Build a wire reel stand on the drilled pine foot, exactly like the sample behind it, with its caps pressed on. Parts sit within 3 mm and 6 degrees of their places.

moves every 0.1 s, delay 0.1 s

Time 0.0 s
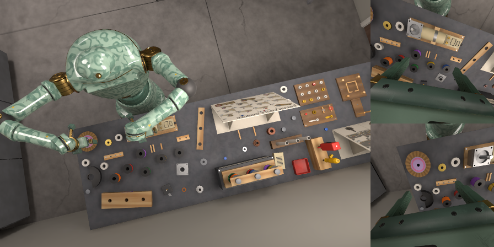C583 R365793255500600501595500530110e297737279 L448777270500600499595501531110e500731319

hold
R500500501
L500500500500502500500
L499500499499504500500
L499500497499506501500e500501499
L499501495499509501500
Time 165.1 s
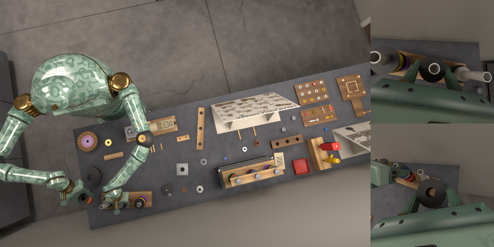C583 R370799183536575444416500445057e280752232 L415817174502585447400500496057e451765264

hold
hold
L500500501500501500517
hold
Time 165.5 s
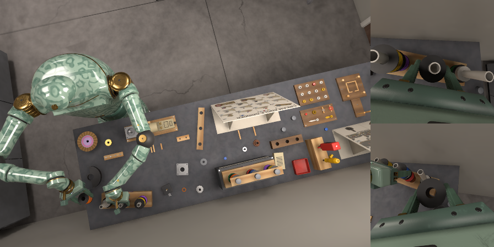C583 R370799183536574444416500445057e280751232 L415817174502585447400500496057e451766264

L500499501500500500500
hold
L499498501
L500492506
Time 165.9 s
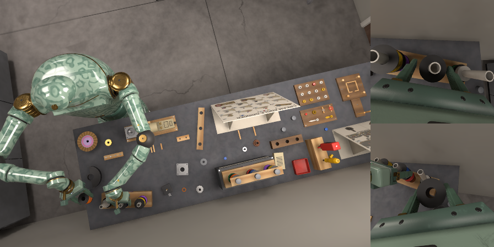C583 R370799183536574444416500445057e280751232 L415817174502585447400500496074e451766264

R502499501 L500483513
R516499505 L500472522
R528499508 L502467528500500500469
R524498506 L513476522
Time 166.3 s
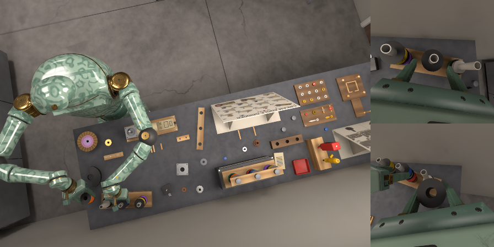C583 R374799185537575444417500445057e283751231 L414808181502585447400500496073e455761267

R512498503500500499500 L523489512
R503499501 L533494508
L541493510e526498520
R501498502 L545492511e526498522
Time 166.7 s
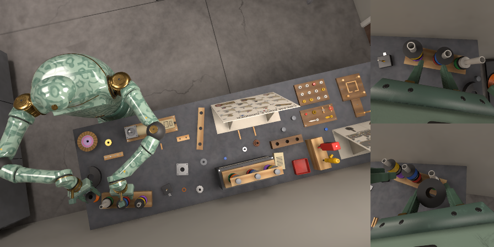C583 R379800185537574444416500445057e289751230 L426803187502585447400500496043e464758274

L544492511e524500522
L537494509
L528495506
L515498504
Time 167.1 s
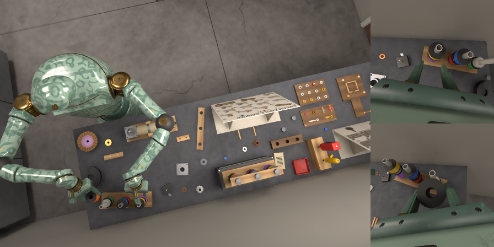C583 R380799186537574444416500445057e289751230 L443800191502585447400500496043e475758283

L505499502
hold
hold
R506501488496500498500
R513503475493500496500
